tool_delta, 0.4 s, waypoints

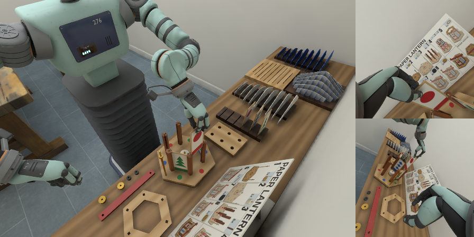R -290 399 171, 0 100 0, 100 0 8, 16, tips 13 20 104, 13 60 105, 5 36 62. L 30 417 337, 6 100 -5, -73 8 68, 0, tips 13 -34 105, 18 -44 106, 4 -46 106. Base. Camera 689, -5 74 67, 100 7 0

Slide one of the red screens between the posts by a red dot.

R500500500t500499500i500500500m500500500 L500507580500500500500t501491497i499506497m500503499
